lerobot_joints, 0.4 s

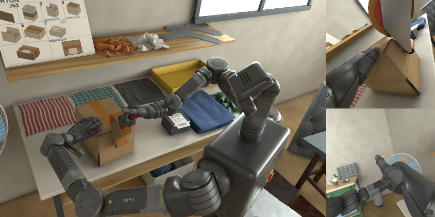R joints 101 25 -102 117 155 19 -9, 360 176 1158, -24 89 -39, 77 42 48, 0, tips 67 94 80, 22 41 72, 5 37 69, -12 37 70, -29 51 81. L joints 59 33 -44 57 113 -69 -73, 597 165 934, 12 -46 -88, -23 85 -47, 29, tips 49 -106 74, 27 -145 95, 4 -153 102, -18 -148 94, -40 -124 84. Torso joints 305. Base. Camera -155 684 1805, 47 -65 -60, -76 -64 10
{"right_j1.pos": 100.6, "right_j2.pos": 24.7, "right_j3.pos": -101.6, "right_j4.pos": 117.0, "right_j5.pos": 155.4, "right_j6.pos": 19.1, "right_j7.pos": -8.7, "right_grip.pos": 0, "right_thumb_x.pos": 66.7, "right_thumb_y.pos": 94.2, "right_thumb_z.pos": 79.6, "right_index_x.pos": 21.8, "right_index_y.pos": 40.8, "right_index_z.pos": 71.7, "right_middle_x.pos": 4.9, "right_middle_y.pos": 37.3, "right_middle_z.pos": 68.5, "right_ring_x.pos": -11.5, "right_ring_y.pos": 36.5, "right_ring_z.pos": 69.6, "right_little_x.pos": -29.4, "right_little_y.pos": 50.9, "right_little_z.pos": 81.4, "left_j1.pos": 58.9, "left_j2.pos": 32.6, "left_j3.pos": -43.7, "left_j4.pos": 56.8, "left_j5.pos": 113.5, "left_j6.pos": -69.1, "left_j7.pos": -73.2, "left_grip.pos": 30, "left_thumb_x.pos": 49.4, "left_thumb_y.pos": -105.5, "left_thumb_z.pos": 74.4, "left_index_x.pos": 26.5, "left_index_y.pos": -145.1, "left_index_z.pos": 95.3, "left_middle_x.pos": 3.9, "left_middle_y.pos": -153.3, "left_middle_z.pos": 101.9, "left_ring_x.pos": -17.6, "left_ring_y.pos": -147.8, "left_ring_z.pos": 94.2, "left_little_x.pos": -40.2, "left_little_y.pos": -124.4, "left_little_z.pos": 83.6, "t1.pos": 304.9, "forward.pos": 0.0, "left.pos": 0.0, "turn_left.pos": 0.0}

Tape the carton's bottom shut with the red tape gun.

{"right_j1.pos": 103.2, "right_j2.pos": 24.0, "right_j3.pos": -103.8, "right_j4.pos": 119.2, "right_j5.pos": 154.5, "right_j6.pos": 22.1, "right_j7.pos": -9.0, "right_grip.pos": 0, "right_thumb_x.pos": 65.2, "right_thumb_y.pos": 95.8, "right_thumb_z.pos": 79.6, "right_index_x.pos": 22.0, "right_index_y.pos": 41.2, "right_index_z.pos": 68.6, "right_middle_x.pos": 4.8, "right_middle_y.pos": 40.7, "right_middle_z.pos": 63.0, "right_ring_x.pos": -11.3, "right_ring_y.pos": 39.0, "right_ring_z.pos": 64.4, "right_little_x.pos": -29.2, "right_little_y.pos": 50.9, "right_little_z.pos": 80.7, "left_j1.pos": 58.9, "left_j2.pos": 32.7, "left_j3.pos": -44.0, "left_j4.pos": 57.1, "left_j5.pos": 113.0, "left_j6.pos": -69.1, "left_j7.pos": -73.3, "left_grip.pos": 29, "left_thumb_x.pos": 50.6, "left_thumb_y.pos": -104.2, "left_thumb_z.pos": 75.8, "left_index_x.pos": 26.5, "left_index_y.pos": -145.2, "left_index_z.pos": 95.5, "left_middle_x.pos": 4.7, "left_middle_y.pos": -149.3, "left_middle_z.pos": 105.9, "left_ring_x.pos": -17.7, "left_ring_y.pos": -147.9, "left_ring_z.pos": 94.3, "left_little_x.pos": -40.2, "left_little_y.pos": -124.5, "left_little_z.pos": 83.7, "t1.pos": 303.6, "forward.pos": 0.1, "left.pos": 0.0, "turn_left.pos": 0.0}
